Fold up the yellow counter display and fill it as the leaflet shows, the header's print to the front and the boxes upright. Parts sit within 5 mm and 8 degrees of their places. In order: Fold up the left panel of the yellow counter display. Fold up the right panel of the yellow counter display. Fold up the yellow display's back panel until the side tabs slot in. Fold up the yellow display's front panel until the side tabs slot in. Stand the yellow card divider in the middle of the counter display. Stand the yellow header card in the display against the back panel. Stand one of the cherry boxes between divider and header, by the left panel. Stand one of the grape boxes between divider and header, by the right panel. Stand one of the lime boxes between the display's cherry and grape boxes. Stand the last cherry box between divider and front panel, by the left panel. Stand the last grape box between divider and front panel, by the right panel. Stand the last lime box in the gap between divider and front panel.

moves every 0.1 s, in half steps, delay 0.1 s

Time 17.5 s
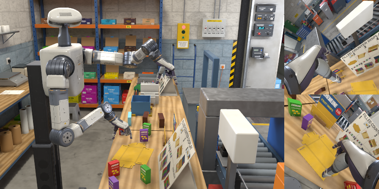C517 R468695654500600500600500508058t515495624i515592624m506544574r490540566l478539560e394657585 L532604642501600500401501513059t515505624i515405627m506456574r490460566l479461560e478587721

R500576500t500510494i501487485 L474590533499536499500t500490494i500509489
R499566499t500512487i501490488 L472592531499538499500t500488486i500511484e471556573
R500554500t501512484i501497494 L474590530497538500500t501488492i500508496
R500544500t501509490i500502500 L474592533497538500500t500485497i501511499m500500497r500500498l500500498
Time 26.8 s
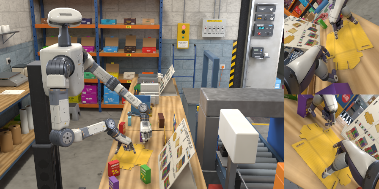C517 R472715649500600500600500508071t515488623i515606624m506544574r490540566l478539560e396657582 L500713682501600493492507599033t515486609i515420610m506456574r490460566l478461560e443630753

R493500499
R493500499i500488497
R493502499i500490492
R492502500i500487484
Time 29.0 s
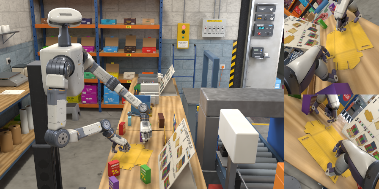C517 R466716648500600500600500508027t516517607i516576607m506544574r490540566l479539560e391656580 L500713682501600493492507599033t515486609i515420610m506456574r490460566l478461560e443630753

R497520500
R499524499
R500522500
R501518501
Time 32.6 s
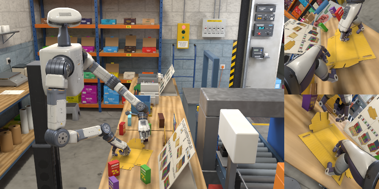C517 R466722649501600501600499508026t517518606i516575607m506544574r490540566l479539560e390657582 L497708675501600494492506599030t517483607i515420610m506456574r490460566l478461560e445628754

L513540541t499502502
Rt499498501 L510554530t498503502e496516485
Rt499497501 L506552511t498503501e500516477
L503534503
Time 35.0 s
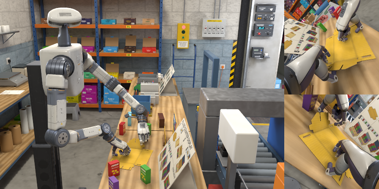C517 R466722649501600501600499508027t516518607i516576608m506544574r490540566l479539560e391657582 L495710671501600491492509599033t515487609i515420610m506456574r490460566l478461560e444630752

L478480439497500500500
R496520496 L478494437t501499499e514502477
L478510439
L479524444
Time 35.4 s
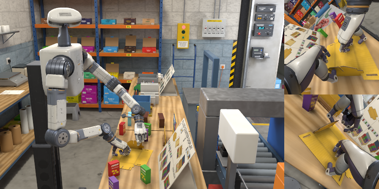C517 R466722649501600501600499508027t516518607i516576608m506544574r490540566l479539560e391657582 L490708658501599490492510599033t515486609i515420610m506456574r490460566l478461560e447631748

Rt502495500 L481534454
L485536463
L493534476
L497528486
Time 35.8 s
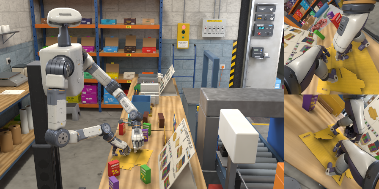C517 R466722649501600501600499508027t516518607i516576608m506544574r490540566l479539560e391657582 L487715650501599490492510599032t516486608i515420610m506456574r490460566l478461560e446635740

L498520493
L501512496t500500501
L506508497
L510504498
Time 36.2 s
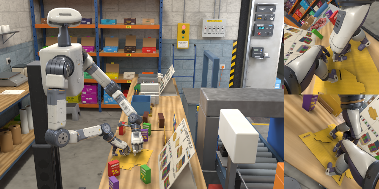C517 R466722649501600501600499508027t516518607i516576608m506544574r490540566l479539560e391657582 L486718649501599490492510599033t516486608i515420610m506456574r490460566l478461560e446637738

L513504498
L513504498
L513504498
Rt502495500i499506502 L513504498t498500501
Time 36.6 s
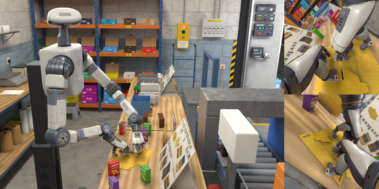C517 R466722649501600501600499508027t516518607i516576608m506544574r490540566l479539560e391657582 L488718648501599490492510599032t517486608i515420610m506456574r490460566l478461560e446637736

Rt503495500 L514504497
L514504497
L514504497
Ri499505502 L513502498
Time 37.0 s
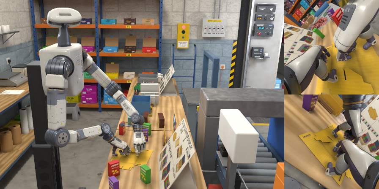C517 R466722649501600501600499509027t516518607i516576608m506544574r490540566l479539560e391657582 L490718648501599490492510599033t516486609i515420610m506456574r490460566l478461560e447637735

L510492504t498501501
L507480513
Rt503495499 L506466525
L505462538
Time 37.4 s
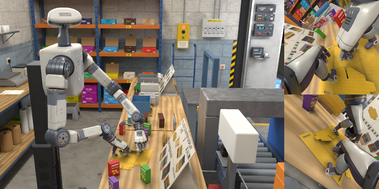C517 R466722649501600501600499509027t516518606i516576607m506544574r490540566l479539560e391657582 L491713650501599490492510599033t514486610i515420610m506456574r490460566l478461560e448635739

L506464548e501474551
L508474552t501500500
L509486554t501500499
L508496547
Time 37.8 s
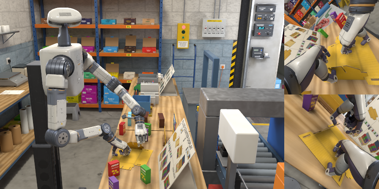C517 R466722649501600501600499509027t516517606i516576607m506544574r490540566l479539560e391657582 L493707661501599490492510599033t515487609i515420610m506456574r490460566l478461560e447630749

L506502537
Rt503496500 L506504525
L504506515
L504504507
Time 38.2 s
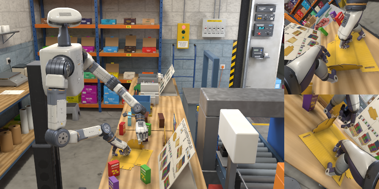C517 R466722649501600501600499509027t516518606i516576607m506544574r490540566l479539560e391657582 L493708667501599490492510599033t515487609i515420610m506456574r490460566l478461560e445630752

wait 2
Ri499504503
hold
R496514496t503492502i498509504 L501496499t501496498i501504498
R496492496t503491503i498510505 L499478499500496500500t501494499i501505499m500500499r500500499l501500499
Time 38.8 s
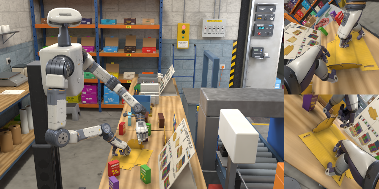C517 R466722649501600501600499509028t516517606i516576608m506544574r490540566l479539560e391657582 L493708667501599490492510599033t515486609i515420610m506456574r490460566l478461560e445630752

R496466493499498501500i498511505e503496483 L493460499501492501500t501496498i501503498m500500501r499500500l501500500
R505454483500490500500t498499501i499505502 L482468496503482503500t501495499i501504499m500500499r500500499l500500499
R514456472501480499500t497503500i501496498 L470486490504470501500t500500499i500500499m500500501r500500501l500500501
R516474460501472496500t497504499i501494497 L462498488504466501500
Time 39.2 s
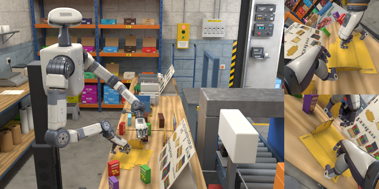C517 R466715646500600500599500514040t518510609i514586613m506544574r490540566l479539560e392655574 L491702667501600491482509598024t516480607i517426608m506456574r490460566l479461559e444627757

R521484456501466496500t498503500i501495498 L460500486503464503500t500502500
R521492453503464497500 L462502488503464503500
R522492454503466497500 L464502488503464503500
R521492453503466497500 L464502488504464501500
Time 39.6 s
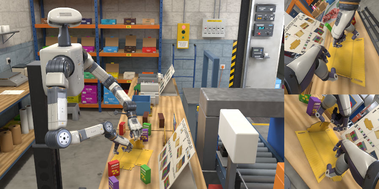C517 R471712637503600502593496538033t515514609i515580610m506544574r490540566l479539560e400647558 L482702664501600494457506590026t516482606i516425608m506456575r490460567l479461560e434633759

R521492453503466497500 L463502489504464501500r500500499l500500499
R521492453503466497500 L467506491504464501500
R521492453503466497500 L467512491504464501500e447540477
R521494453503466497500 L470518490504464501500
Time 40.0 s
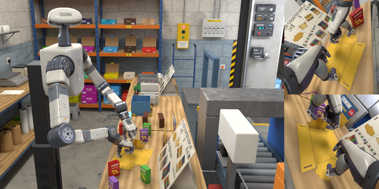C517 R475709627505600505580493560033t515514609i515580610m506544574r490540566l479539560e409635544 L475702662501600497434503575026t516482607i516425608m506456575r490460566l478461559e422643755

R519494454503466497500 L474524492504466501500
R519498457503466497500 L480540495504474501500
R516506463503468497500e572428475 L486556495503484500500
R512522473501482499500e555456492 L493562499
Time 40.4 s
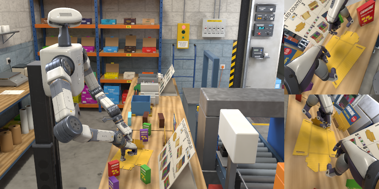C517 R479709618506600508562490578033t515514609i515580610m506544574r490540566l479539560e422621536 L470709660500600500420500559027t516482607i516425608m506456575r490460566l478461559e413649748

R510534481e528488505 L497560500500498500500
R501526496 L499546501
R500508500 L500530500
L499518499
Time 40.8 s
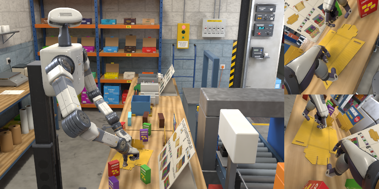C517 R481714614506599508558490581033t515514609i515580610m506544574r490540566l479539560e426619537 L469720660500600500418500558027t516482607i516425608m506456575r490460566l478461559e411651745

L499516499
L500516500
L500518503i500499501
L500520503
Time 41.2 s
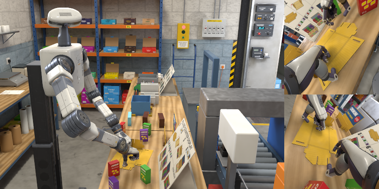C517 R481713615506599508558490581033t515514609i515580610m506544574r490540566l479539560e426619537 L469722660500600500418500558026t516482606i516425607m506456575r490460566l478461559e411651744

hold
Li500499501
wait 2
Li500498502
R504502499
hold
R506504500
hold
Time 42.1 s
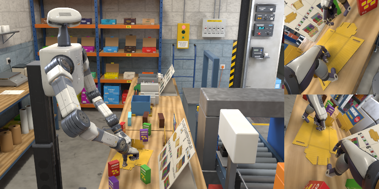C517 R481714615506599508558490581033t515514609i515580610m506544574r490540566l479539560e426620537 L469722660500600500418500558026t516482606i516425607m506456575r490460566l478461559e411651744

R504502499 Lt501501501
Li499498503
R506510497500498500500 Li499497503
R508528497
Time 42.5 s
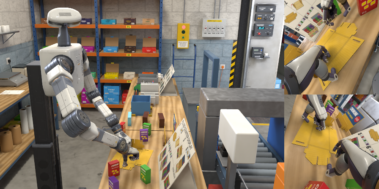C517 R481714615506599508557490581033t515514609i515580610m506544574r490540566l479539560e427619538 L469722660500600499418500558026t516482606i516425607m506456575r490460566l478461559e411651744

R510536498
R506532500
R503522500
R503514500 Li499496503
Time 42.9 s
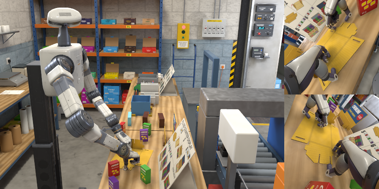C517 R482720615506599508557490581033t515514609i515580610m506544574r490540566l479539560e430621541 L469722660500600499418501558026t516482606i516425607m506456575r490460566l478461559e411651744

R503510500
R506506503 Li499495503
R504504507
R506504511
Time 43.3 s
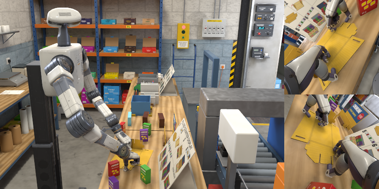C517 R482721615506599508557490581033t515514609i515580610m506544574r490540566l479539560e430622542 L469722660500600499418501558026t516482606i516425607m506456575r490460566l478461559e411651744

R507502513
R506498511t501501500
R504494510 Li499494503
R506490508t502503499
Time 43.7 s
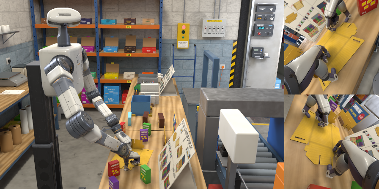C517 R482721616506600507557490582035t514512610i515580610m506544574r490540566l479539560e430623542 L469722660500600499418501558026t516482607i516425607m506456575r490460566l478461559e411651744

R504484510503500500500
R506476511t503504498
R506472514
R507470518t504505498 Li499493503
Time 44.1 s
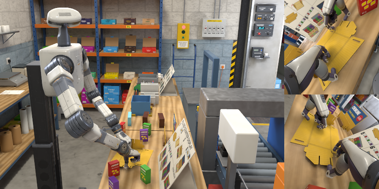C517 R482716616506599508557490582035t514512610i515580610m506544574r490540566l479539560e429621540 L469722660501600499418501558026t516482607i516425607m506456575r490460566l478461559e411651744

R507470524t504505498
R509472528t504505498
R509478528t504505498 Lt502501501
R509484528t505505498 Li499493503
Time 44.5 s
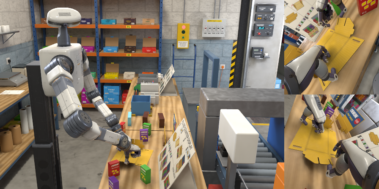C517 R483710619506600508557490582033t514513608i515580610m506544574r490540566l479539560e428620539 L469722660501600499418501558026t516482606i516425607m506456575r490460566l478461559e411651744

R506488517
R500488500 Lt502501500
R495504479t503502500 Li499493503
R495530459t499498502
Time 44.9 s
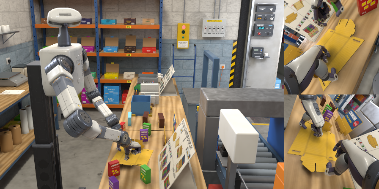C517 R483708620506599508557490582029t519517607i515580610m506544574r490540566l479539560e428619538 L469722660500600499419501558026t516482606i517424607m506456575r490460566l478461559e410651744

R494550460t497497502 Li498492503
R498556476 Lt502501501
R503544494
R503524500t499499500
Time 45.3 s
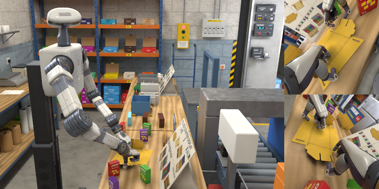C517 R482718614506599509557489581032t516515609i515580610m506544574r490540566l479539560e429620539 L469722660501600499419501558026t516482606i516424607m506456575r490460566l478461559e410651744

R503510500
hold
R504502499 Lt502502501
hold
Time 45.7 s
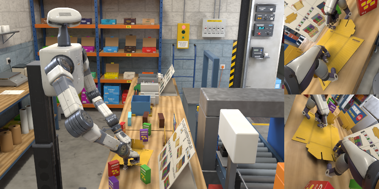C517 R482719614506599509557489581033t515514609i515580610m506544574r490540566l479539560e429621540 L469722660501600499419501558026t516482606i516424607m506456575r490460566l478461559e411651744

hold
R509506514
R513506530500498500500
R510494527
R507478518
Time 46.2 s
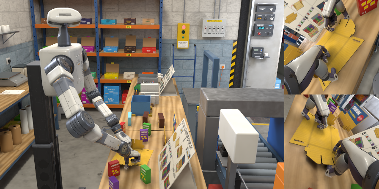C517 R483719619506599509556489582033t515514609i515580610m506544574r490540566l479539560e430623542 L469722660500600499419501558027t516482606i516424607m506456575r490460566l478461559e411651744

R503464520
R503458531
R508460544 Li498492504
R509468554
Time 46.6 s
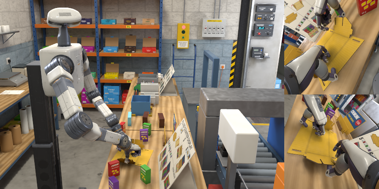C517 R483710625506599509556489582033t515514609i515580610m506544574r490540566l479539560e428624542 L469722660501600499419501558027t516482606i516424607m506456575r490460566l478461559e411651744

R512480565
R514494566
R514510566
R512524559
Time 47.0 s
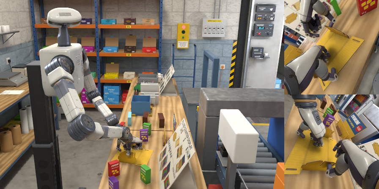C517 R485708639506599509556489582033t515514609i515580610m506544574r490540566l479539560e431631550 L469722660501600499419501558027t516482606i516424607m506456575r490460566l478461559e411651744

R509534548t501501500
R508538538
R506536525
R506528514t501500500
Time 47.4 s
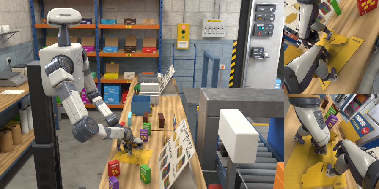C517 R487715648506599509556490582033t515514609i515580610m506544574r490540566l479539560e432637559 L469722660501600499419501558027t516482606i516424607m506456575r490460566l478461559e411651744

R506520506
R504514501
R506508500
R510504498
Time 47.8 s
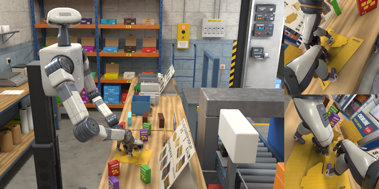C517 R487718649506599509556489582033t516514608i515580610m506544574r490540566l479539560e432638561 L469722660501600499419501558027t516482606i516424607m506456575r490460566l478461559e411651744

R513504498 Lt501502501
R514504497
R513504496t499500500 Li498491504
R511504497
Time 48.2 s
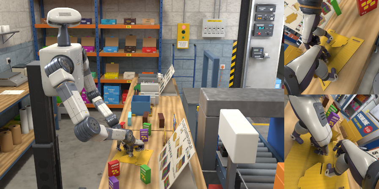C517 R489718649506599508556489582033t517514608i515580610m506544574r490540566l479539560e434637562 L469722660501600499419501558027t516482607i516424608m506456575r490460566l478461559e411651744

R511504497
R511504497t498500501
R511504497
R513504496t498499501
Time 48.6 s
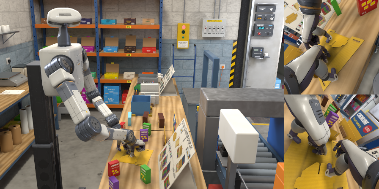C517 R490718648506599509556489582033t516514609i515580610m506544574r490540566l479539560e435636562 L469722660501600499419501558027t516482607i516424608m506456575r490460566l478461559e410651744

R511504494
R511504494 Li499491503
R506494491
R501480487 Lt500501501
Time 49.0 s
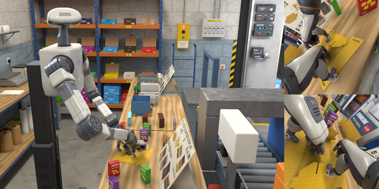C517 R491717647506599508556489582033t515513609i515580610m506544574r490540566l479539560e436635561 L469722660501600499419501558027t516482607i516424608m506456575r490460566l478461559e410651744

R494468477
R488462466
R482466455t501500500 Li498492503
R480474449
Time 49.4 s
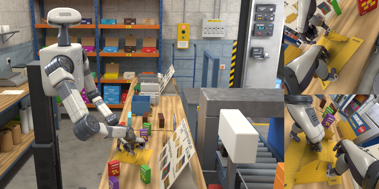C517 R489709641507599508556489582034t514513609i515580610m506544574r490540566l479539560e433631553 L469722660501600499418501558027t516482606i516424607m506456575r490460566l478461559e410651744

R481486451
R485498458
R491504466
R494506475
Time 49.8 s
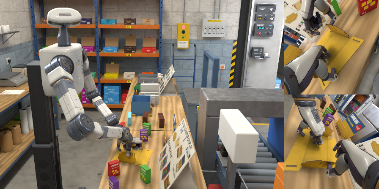C517 R484707631507599509556489582034t515513609i515580610m506544574r490540566l479539560e429627545 L469722660501600499418501558027t516482606i516424607m506456575r490460566l478461559e410651744

R498506484
hold
hold
R504502499 Li499493503
hold
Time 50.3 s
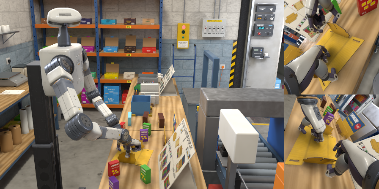C517 R484708629506599509556489582034t515513609i515580610m506544574r490540566l479539560e428626544 L469722660501600499418501558027t516482606i516424607m506456575r490460566l478461559e410651744

hold
R509478503499502501500t500501500i500499500
R516458507499506504500t500501499i500499499 L500518503
R529466517496518507500 L500500503
R541488526493528510500 L503482503t500502501
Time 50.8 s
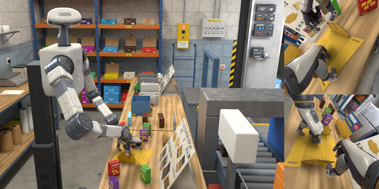C517 R486702630505600507559491580032t515514609i515579609m506544574r490540566l479539560e429626544 L469722660501600499418501558027t516482607i516423608m506456575r490460566l478461559e410651744

R547498535493534510500 L521480498t500501500
R550500535492534509500 L540488494500498500500t500499499i500504499
R546504533490534510500e531528560 L547498492i501507497
R544510529492532511500 L542504494
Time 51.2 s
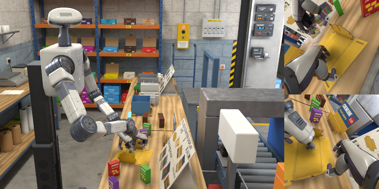C517 R495702637498600501577500563032t515514608i516579609m506544574r490540566l479539560e433634556 L474719659500600500418500557030t516483607i515419610m506456575r490460566l478461559e415651743

R541522526492534511500 L530510495
R536532524490532510500 L510514498
R527542521492528509500 L500516500
R521548515494524506500 L499516501
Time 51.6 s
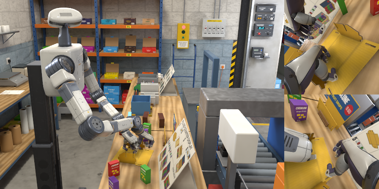C517 R504707642489599497590511542032t515514608i516579609m506544574r490540566l479539560e438639570 L479721659500600500418500557027t516482606i516424607m506456575r490460566l478461559e417651741

R513550507497514503500 L499518501
R507546501 L499522501
R504530499 L499526501
hold
